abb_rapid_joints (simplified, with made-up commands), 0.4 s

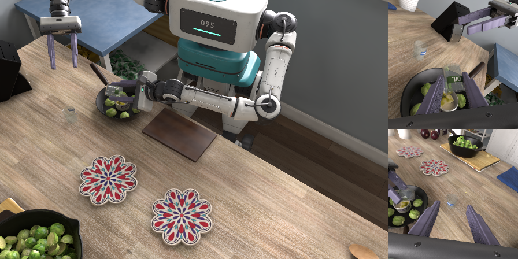R joints 116 115 -97 118 -67 59 -29, 418 -426 159, 71 41 -57, 50 -87 0, 62. L joints 68 10 -79 94 89 -34 13, 399 -250 81, -3 -92 -40, -83 -20 53, 42. Torso joints 196. Base. Camera 1140 329 978, -60 -22 -77, -37 93 3
T_ROB_R: MoveAbsJ [115.5,114.8,-97.4,118.3,-67.0,59.4,-28.8], v10, fine, tool0;
T_ROB_R: g_MoveTo 61.5;
T_ROB_L: MoveAbsJ [68.3,10.2,-78.8,93.9,88.9,-33.8,13.4], v10, fine, tool0;
T_ROB_L: g_MoveTo 41.9;
Set_torso [196.4];
Set_base [0.0,0.0,0.0];

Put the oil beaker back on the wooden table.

T_ROB_R: MoveAbsJ [115.5,114.8,-97.3,118.3,-67.1,59.5,-28.7], v10, fine, tool0;
T_ROB_L: MoveAbsJ [62.9,12.1,-76.7,95.0,93.0,-29.7,0.7], v60, fine, tool0;
T_ROB_L: g_MoveTo 39.3;
Set_torso [195.2];
